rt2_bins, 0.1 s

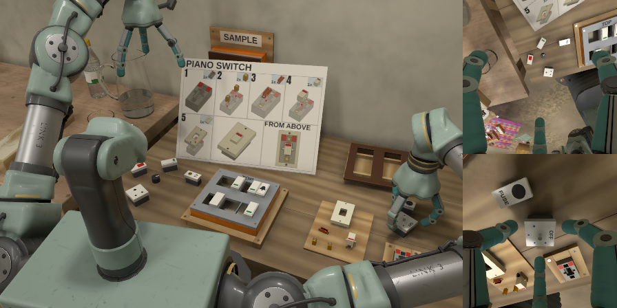R 429 -467 46, 0 1 -100, -94 -35 0, 69, tips 0 -42 146, 36 21 147, -37 21 147. L 549 168 341, 0 0 -100, 0 -100 0, 142, tips 0 82 147, 71 -41 147, -71 -41 147. Base. Camera -273 -247 707, 78 21 -59, 23 -97 -4

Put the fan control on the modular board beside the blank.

0 128 128 126 128 128 128 166 128 131 128 125 126 128 131 126 128 128 128 128 128 128 128 0 128 128 128 128 128 128 128 128 128 128 128 128
